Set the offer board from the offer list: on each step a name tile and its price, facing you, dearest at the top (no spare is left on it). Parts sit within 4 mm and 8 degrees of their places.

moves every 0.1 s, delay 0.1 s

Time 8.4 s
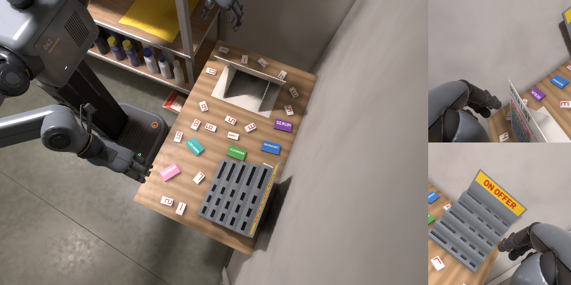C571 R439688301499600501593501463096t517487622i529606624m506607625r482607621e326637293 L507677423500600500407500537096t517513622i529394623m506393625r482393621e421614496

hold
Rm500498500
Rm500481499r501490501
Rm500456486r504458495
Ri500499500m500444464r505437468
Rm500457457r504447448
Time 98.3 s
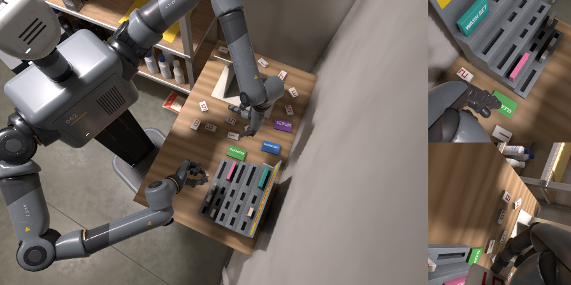C571 R492739299585553500480531593013t517526623i525566624m506545563r486543556e381693240 L524726350441575531455438564096t517513622i529394623m506393625r482393621e498631415

R523489461513514482500
R525490463513514482500
R527490463513514482500
R528490465512514484500
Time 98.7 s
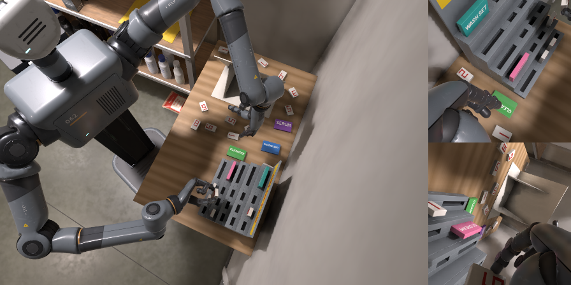C571 R502733282595530489507514599013t517526623i525566624m506545563r486543556e371709248 L524726350441575531455438564096t517513622i529394623m506393625r482393621e498631415

R529491468512513485500
R528492472512511486500
R526494477511510488500
R525494481510508490500
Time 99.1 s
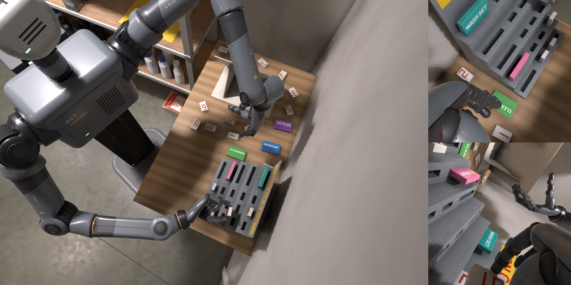C571 R514728267596512475526493596013t517526623i525566624m506545563r486543556e376724263 L524726350441575531455438564096t517513622i529394623m506393625r482393621e498631415

R522496486509507492500
R519498489508505494500
R515502493506503496500
R511503496504502497500
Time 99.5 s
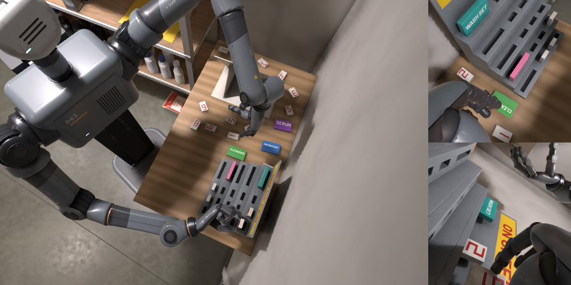C571 R523726259594505467533478592013t517526623i525566624m506545563r486543556e386729274 L524726350441575531455438564096t517513622i529394623m506393625r482393621e498631415

R506502499502502498500
hold
R500500500
hold
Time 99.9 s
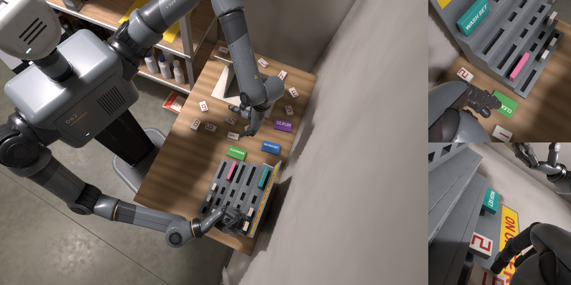C571 R526727257593503465535473590013t517526623i525566624m506545563r486543556e390729277 L524726350441575531455438564096t517513622i529394623m506393625r482393621e498631415

hold
R500501501498501500500
R499503502495502501500
R499506501
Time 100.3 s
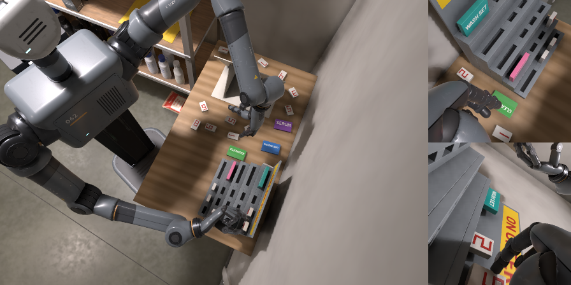C571 R526728257593503464536475590013t517526623i525566624m506545563r486543556e390729277 L524726350441574531455438564096t517513622i529394623m506393625r482393621e498631415

R499508500
R500507500
R500505500
R500504500
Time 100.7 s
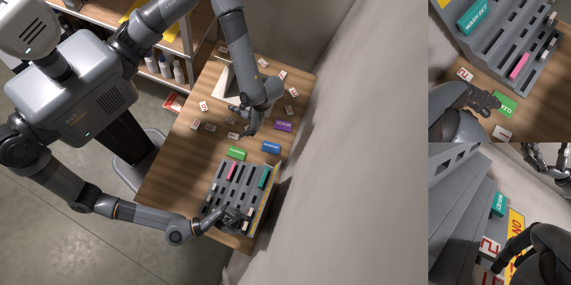C571 R526731257593502463537478590013t517526623i525566624m506545563r486543556e390730278 L524726350441575531455438564096t517513622i529394623m506393625r482393621e498631415

R500505501
hold
hold
hold
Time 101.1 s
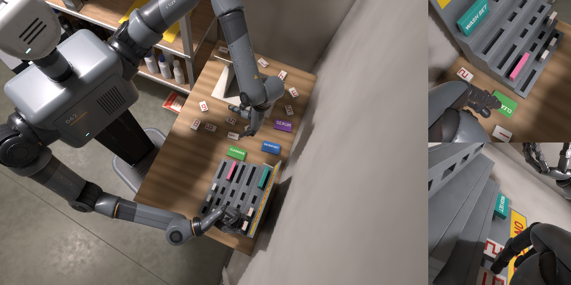C571 R526732258593502463537478590013t517526623i525566624m506545563r486543556e390730279 L524726350441575531455438564096t517513622i529394623m506393625r482393621e498631415

R500502500
R500504500
R499505500
R499504500t502512497i499488497
R500502499t501504499i500496499
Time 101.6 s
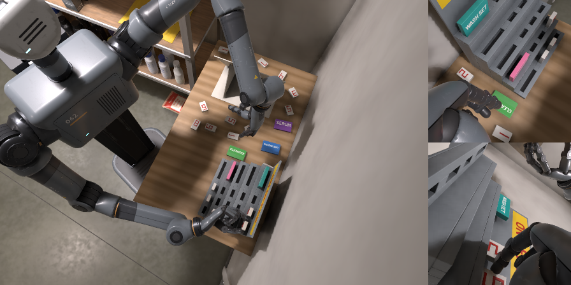C571 R526733258593502463537478590013t517526623i525566624m506545563r486543556e390730280 L524726350441575531455438564096t517513622i529394623m506393625r482393621e498631415

R500500499t500499500i500501500
R499498499t500498500
R498497500t500498500i500501500
R495494503t500498500i500502500
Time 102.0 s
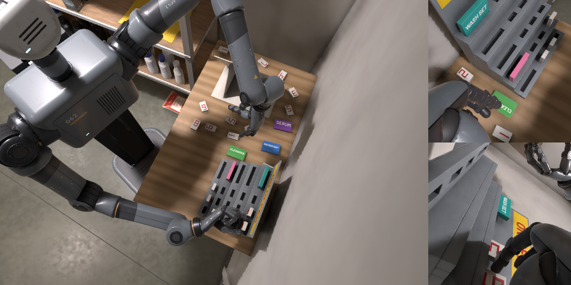C571 R526734257593502463537478590016t516524623i525568624m506545563r486543556e390730280 L524726350441575531455438564096t517513622i529394623m506393625r482393621e498631415

R490492506500500501500
R487496515502499504500
R486503524503499508500t500496500i500503500m500499505r500498504
R485509533504499511500t500495500i500504500m500498507r500499505
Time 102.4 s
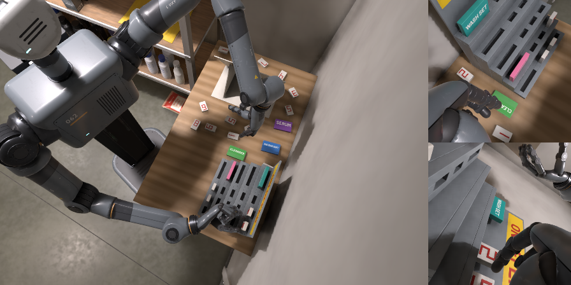C571 R522732261593505463537478590018t516523623i526570624m506545563r486543556e385731278 L524726350441574531455438564096t517513622i529394623m506393625r482393621e498631415

R484513540505499512500i500504500m500499508r500499505
R484516546506499513500m500500506r500499506
R485516551506498514500m500500505r500499505
R486517553505498514500m500500503r500499504
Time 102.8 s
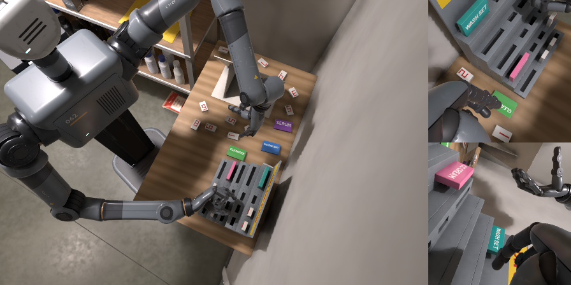C571 R515738277591524465540478589024t516518623i526574624m506544572r487542562e376729270 L524726350441574531455438564096t517513622i529394623m506393625r482393621e498631415

R487518554505499514500i500501500r500499502
R489518554505499514500
R491519554504499515500r500500501
R493520556503500515500
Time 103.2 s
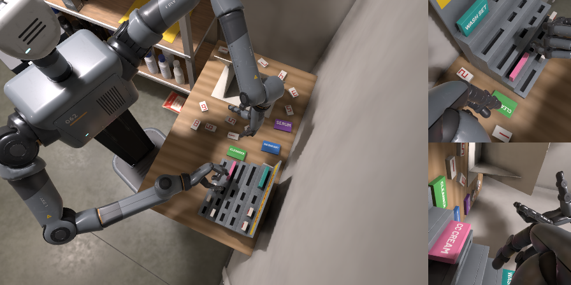C571 R510746301584545469543480588025t516518623i526575624m506543575r487540566e383714254 L524726350441575531455438564096t517513622i529394623m506393625r482393621e498631415

R494520557502501515500
R494519558502501514500e546486516
R493519558502501513500e542492523
R491518557503501513500
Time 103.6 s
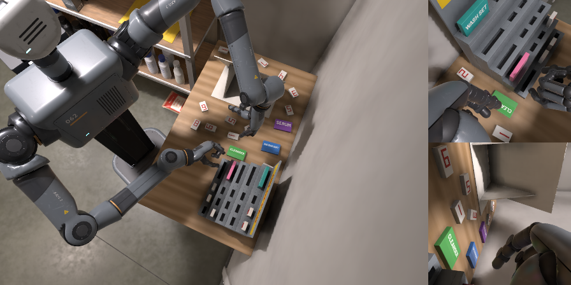C571 R507755325572562470548486587025t516518623i526575624m506543575r487540567e402705255 L524726350441575531455438564096t517513622i529394623m506393625r482393621e498631415

R489517555503501513500
R486515552505500512500
R485513546506500510500
R484512539506499508500
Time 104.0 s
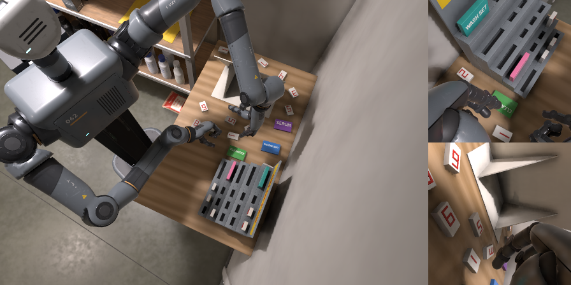C571 R502763348559576473551491585025t516518623i526575624m506543575r487540567e415706267 L525726350441575531455438564096t517513622i529394623m506393625r482393621e498631415

R485511533506499507500
R487510527506499506500e504506514
R489510521505499505500
R493511514504499504500
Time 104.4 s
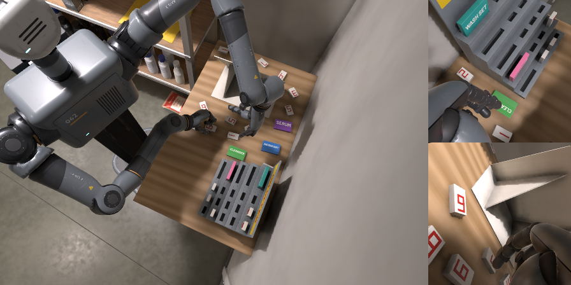C571 R495768363551584480551489585025t516518623i526575624m506543575r487540567e417710275 L524726350441575531455438564096t517513622i529394623m506393625r482393621e498631415

R496511509503499503500
R498506504502499501500
R499502501
hold
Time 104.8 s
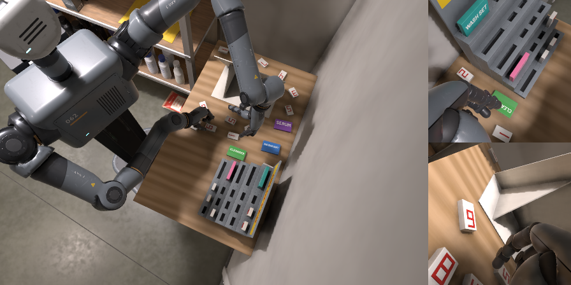C571 R493773368547587484551488585025t516518623i526575624m506543575r487540567e417712278 L524726350441575531455438564096t517513622i529394623m506393625r482393621e498631415

hold
R502508499
R504516497
R504518497
